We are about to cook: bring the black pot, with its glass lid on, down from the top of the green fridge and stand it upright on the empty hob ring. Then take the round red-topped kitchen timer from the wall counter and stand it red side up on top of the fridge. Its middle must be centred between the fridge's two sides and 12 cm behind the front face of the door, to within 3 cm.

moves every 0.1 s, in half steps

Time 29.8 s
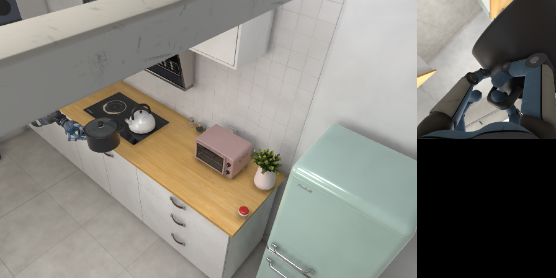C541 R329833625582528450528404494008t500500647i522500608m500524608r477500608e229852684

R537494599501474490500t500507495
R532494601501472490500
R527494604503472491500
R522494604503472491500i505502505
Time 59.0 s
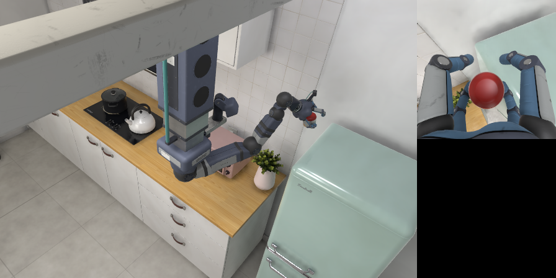C541 R642732570576556532491559419072t500458647i542500647m503546647r454497647e565756537

B502497500
B502495500
B502494501
B502493501
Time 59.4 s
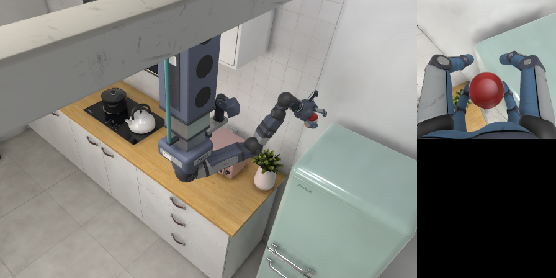C541 R643732570576556532491559419072t500458647i542500647m503546647r454497647e567756537

B503493500
B504492500
B504491500
B504491500
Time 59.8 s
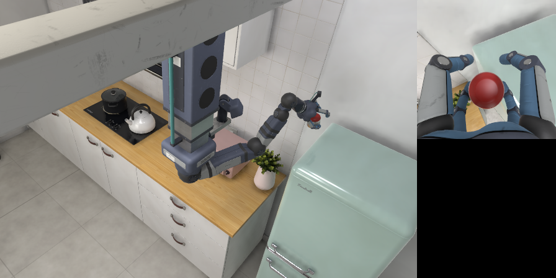C541 R647732569576556533491559419072t500458647i542500647m503546647r454497647e571756536

B504491500
B504491500
B504491500
B503491500
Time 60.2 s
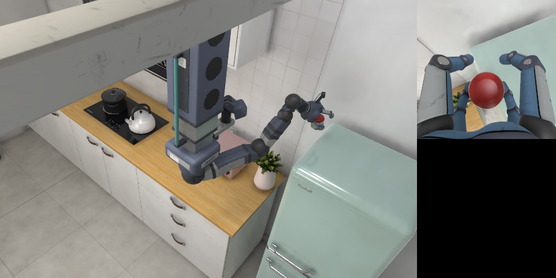C541 R651732567576556533491559419072t500458647i542500647m503546647r454497647e575756534

B503492500
B503493500
B503494500
B502495500
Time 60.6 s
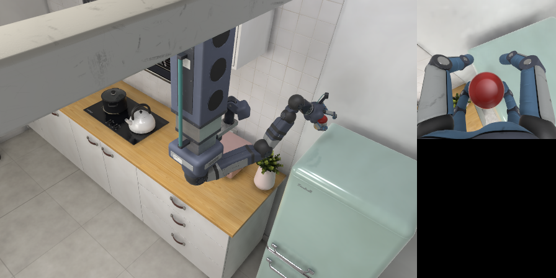C541 R655732566576556533491559419072t500458647i542500647m503546647r454497647e578756533

B501496500
hold
hold
B501499500
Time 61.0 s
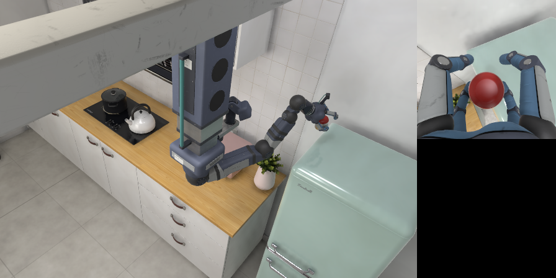C541 R655732566576556533491559419072t500458647i542500647m503546647r454497647e579756533

B502497500
B502495500
B502494500
B503493500
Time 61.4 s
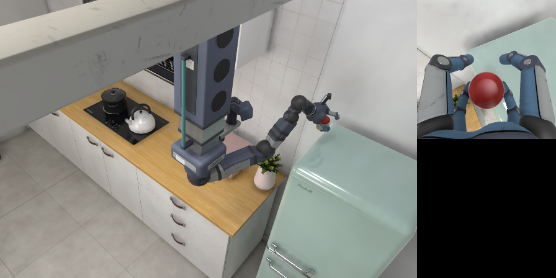C541 R657732565576556532491559419072t500458647i542500647m503546647r454497647e581756532

B504492500
B504491500
B503491500
B503491500
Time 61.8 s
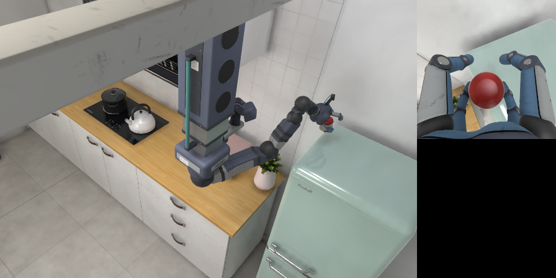C541 R661732564576556533491559419072t500458647i542500647m503546647r454497647e585756531

B503492500
B503493500
B502495500
B502497500
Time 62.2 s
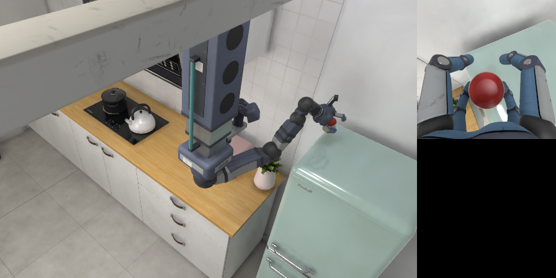C541 R664732562576556533491559419072t500458647i542500647m503546647r454497647e588756529

hold
hold
hold
R502500494
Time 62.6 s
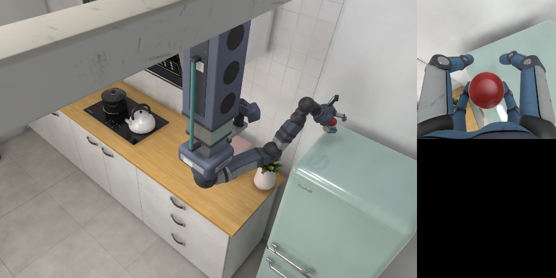C541 R665732563576556533491559419072t500458647i542500647m503546647r454497647e588756529

R513500468500506500500
R523500438500512500500
R531498411500516500500
R535500394499520502500
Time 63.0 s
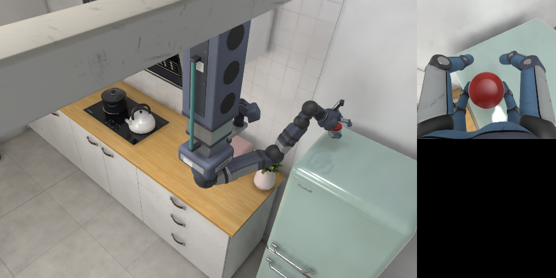C541 R668732553578556528487559420072t500458647i542500647m503546647r454497647e591756523

R533500382499520502500
R529500381499520502500
R524500382499522504500
R521500385499522504500
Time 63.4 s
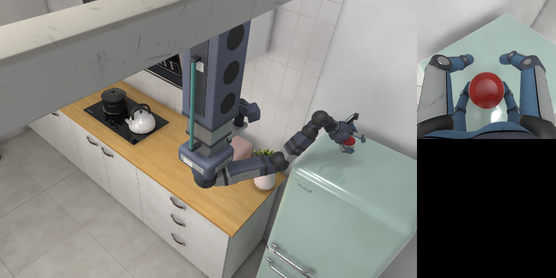C541 R676732527580557516474558423072t500458647i542500647m503546647r454497647e594754510

R517502398499518502500
R514504414499514502500
R518512428499512504500m472459480
R521522435499512504500
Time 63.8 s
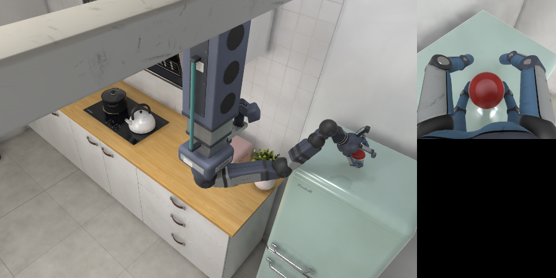C541 R681734504580560504462557427072t500458647i542500647m503546647r454497647e595753500

R523532442501510503500
R523538449501510503500
R519542462
R513542473499504502500
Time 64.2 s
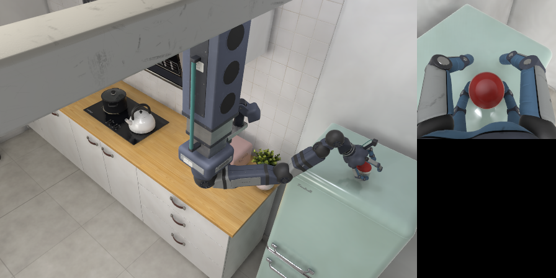C541 R686742493579561499456556430072t500458647i542500647m503546647r454497647e595757495

R506534487
R501526496
R500522500
R500520500
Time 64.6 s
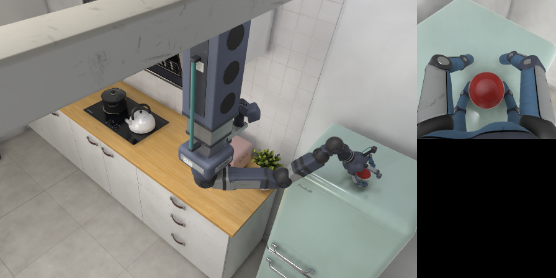C541 R687749491579561498455556430072t500458647i542500647m503546647r454497647e596763494

R500512500
Rm472459480
Rr540528480
Rm472460481
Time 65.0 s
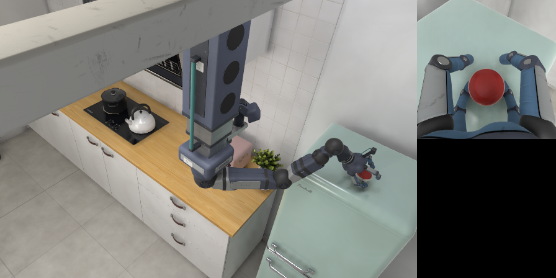C541 R687750491579562498455556430070t500458647i542500647m505544647r456496647e596764494

Rt500498500i502500500m471462481r538529481
R502500501t500495500i505500500m471466483r534529483
R504496501t500491500i509500500m470470485r530530485
R506494500t500490500i511500500m470474487r526530487
R506492500t500489500i512500500m469479489r522531489
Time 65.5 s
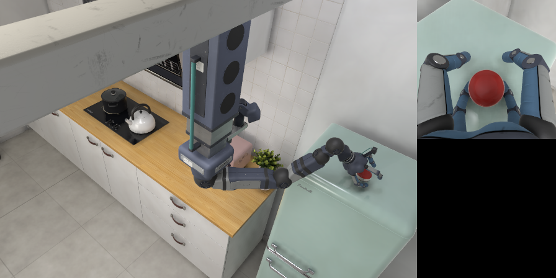C541 R687750491579562498455556430080t500449647i550500647m504545647r454497647e596762494

R506492500t500489500i512500500m469484491r517531491
R506492500t500489500i512500500m470487493r513529493
R504494499t500489500i511500500m472491495r509527495
R503498499t500489500i511500500m474495497r505526497
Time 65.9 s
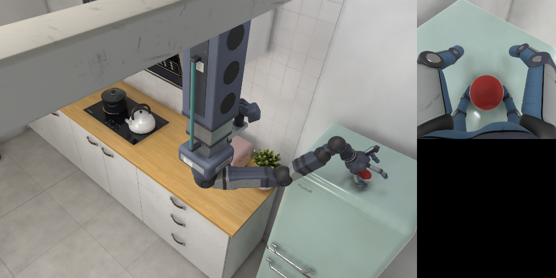C541 R689747491579561498455556430104t500435647i564500647m494556646r444507646e596759494

R502500501t500488500i511500500m474500498r500522499
R504502501499502502500t500489500i512500500m477505499r495520500
R504504501t500490500i511500500m481509499r491516500
R503502499t500493499i507500499m488509498r492510499
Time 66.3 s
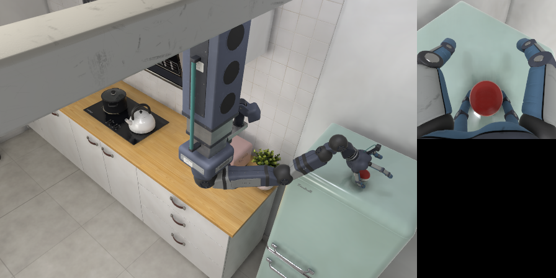C541 R690746491579561498454556431129t500422647i577500647m482568647r432517648e595756493

R503504499m493509498r493506498
R502506501t500499500m497509498r492502498
R502506501m500511498r491499498
Rm503512497r491496498
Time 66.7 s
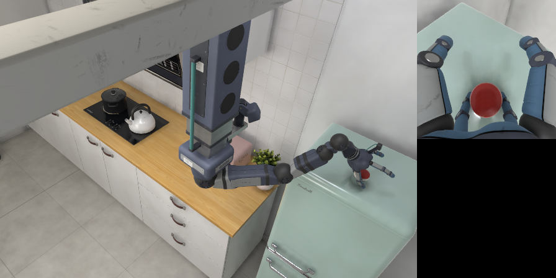C541 R690744491579562498454556431140t500417646i582500646m479573648r425520648e595754493

Rt500501500m505513497r490494498
Rm507513496r491494498
Rm506512496r493494498
Rm506511496r494494498
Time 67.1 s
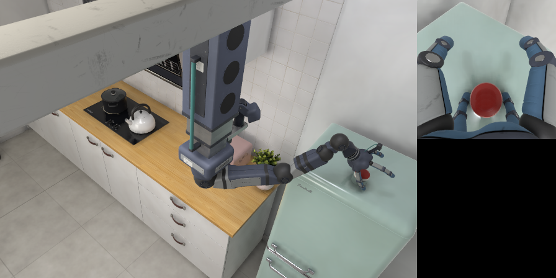C541 R690745491579562498454555431147t500418647i582500646m487582646r418512647e595754493

Rm505508497r496495498
Rm505506497r497495498
Rm504504498r499496499
R498502499m503503499r502495501
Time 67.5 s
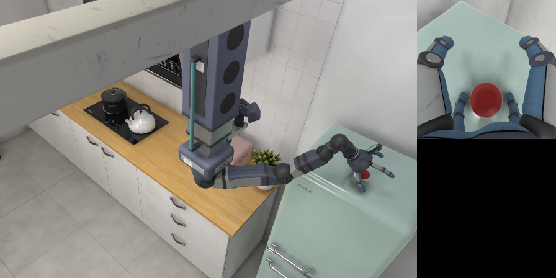C541 R690745491578562497454555431150t500418646i582500646m493586645r414506645e595755493

R487488500m503501500r504495502
R475470500501500498500m504499501
R468460502499498496500m504495502
R465460503499498496500m503495502
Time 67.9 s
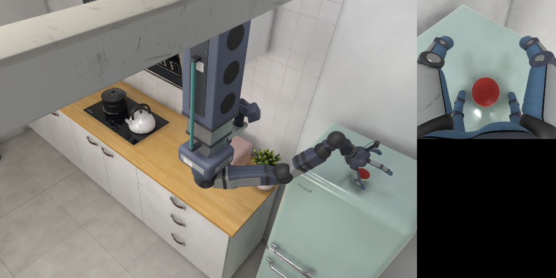C541 R687741491579561498455556431150t500418646i582500646m498587645r417500646e595755494

R457452503500500494500m501496502
R445440501499500489500
R437434500499500483500
R436436502499500477500m500499500
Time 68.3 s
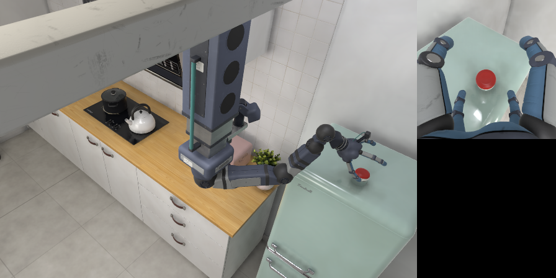C541 R676729492584555498460559430149t500418647i582500646m500583647r418500647e595756494

R446448503499500477500
R460462501499500483500
R478480501501500492500
R494494500
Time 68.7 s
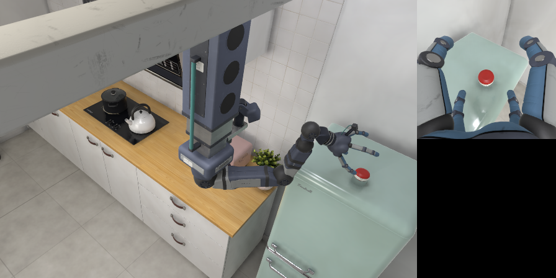C541 R665718492591541498469565430148t500418647i582500646m500582647r418500647e595758494

hold
hold
hold
hold
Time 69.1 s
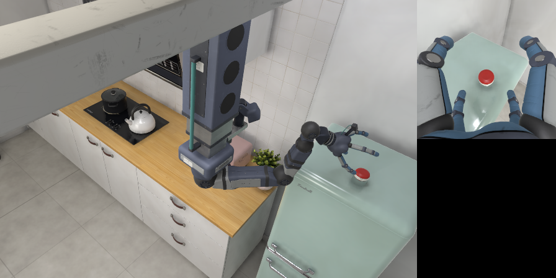C541 R665718492591541498469565430148t500418647i582500646m500582647r418500647e595758494

hold
hold
hold
hold
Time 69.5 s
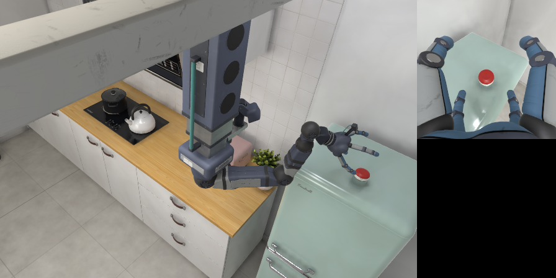C541 R665718492591541498469565430148t500418647i582500646m500582647r418500647e595758494

done
